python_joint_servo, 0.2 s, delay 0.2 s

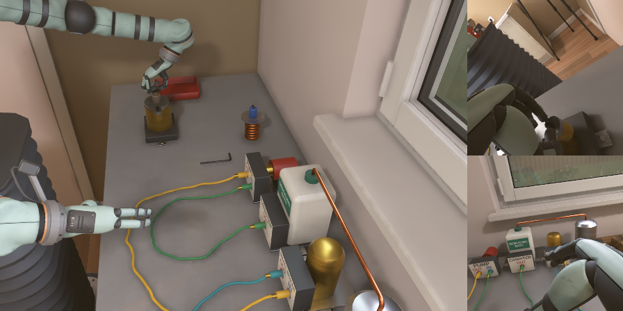R joints -14 39 1 138 50 -59 87, 383 -241 245, 36 70 -61, 89 -45 2, 81, tips 13 -10 103, 18 89 104, 3 90 105. L joints 54 42 -43 36 135 -143 -103, 462 390 113, 1 -1 -100, 93 38 0, 5, tips 15 -27 91, 15 -53 92, 6 -37 62. Torso joints 310. Base. Camera 473 -740 751, 16 76 -63, 98 -21 1
right.servo_j([-0.238, 0.676, 0.016, 2.407, 0.869, -1.029, 1.526])
right.gripper.move(0.081)
right.move_thumb(0.013, -0.010, 0.103)
right.move_index(0.018, 0.089, 0.104)
right.move_middle(0.003, 0.090, 0.105)
left.servo_j([0.944, 0.729, -0.746, 0.629, 2.364, -2.495, -1.790])
left.gripper.move(0.005)
left.move_thumb(0.015, -0.027, 0.091)
left.move_index(0.015, -0.053, 0.092)
left.move_middle(0.006, -0.037, 0.062)
torso.move(0.310)
base.move(0.000, 0.000, 0.000)

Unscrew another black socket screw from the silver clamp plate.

right.servo_j([-0.236, 0.678, 0.018, 2.408, 0.871, -1.031, 1.528])
left.servo_j([0.971, 0.731, -0.850, 0.668, 2.365, -2.525, -1.890])
left.gripper.move(0.000)
left.move_thumb(0.015, -0.033, 0.091)
left.move_index(0.015, -0.050, 0.091)
torso.move(0.309)
